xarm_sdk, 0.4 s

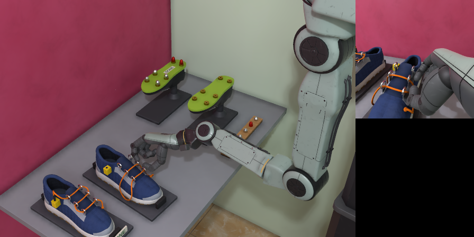R 568 138 888, 24 57 -78, 95 2 31, 5, tips 22 39 129, 24 74 131, 8 53 89, -14 48 80. Base. Camera -249 897 1928, 52 -60 -61, -76 -65 -1
arm.set_servo_cartesian([568.2, 138.1, 888.4, 158.4, -32.5, 103.2])
arm.set_gripper_position(37)
arm.move_thumb(22.1, 39.0, 129.0)
arm.move_index(23.8, 73.6, 130.9)
arm.move_middle(8.3, 52.7, 89.1)
arm.move_ring(-13.6, 48.4, 80.0)
base.move(0.0, 0.0, 0.0)

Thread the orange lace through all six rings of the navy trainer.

arm.set_servo_cartesian([570.8, 142.8, 883.3, 158.3, -32.5, 103.3])
arm.set_gripper_position(31)
arm.move_thumb(22.1, 40.0, 129.0)
arm.move_index(23.8, 71.5, 130.9)
arm.move_middle(7.4, 52.9, 89.2)
arm.move_ring(-13.7, 48.4, 80.1)
base.move(0.1, 0.0, 0.0)
